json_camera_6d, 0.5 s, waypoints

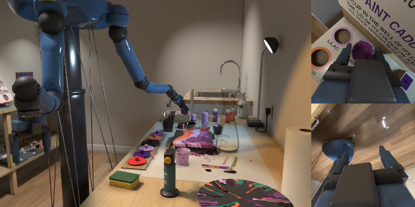R -411 171 827, 1 99 15, -58 13 -80, 94. L 237 43 2015, 63 69 36, 37 14 -92, 68. Base. Camera 426, -1 -99 -15
{"right": {"position": [-0.411, 0.171, 0.827], "rotation": [0.814, 0.082, -0.575, -0.581, 0.130, -0.804], "gripper": 0.094}, "left": {"position": [0.237, 0.043, 2.015], "rotation": [0.687, -0.708, 0.166, 0.371, 0.145, -0.917], "gripper": 0.068}, "base": [0.000, 0.000, 0.000]}

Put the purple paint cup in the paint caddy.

{"right": {"position": [-0.412, 0.171, 0.827], "rotation": [0.814, 0.082, -0.575, -0.581, 0.130, -0.803], "gripper": 0.094}, "left": {"position": [0.236, 0.049, 2.015], "rotation": [0.687, -0.708, 0.166, 0.371, 0.145, -0.917], "gripper": 0.080}, "base": [0.000, 0.000, 0.000]}
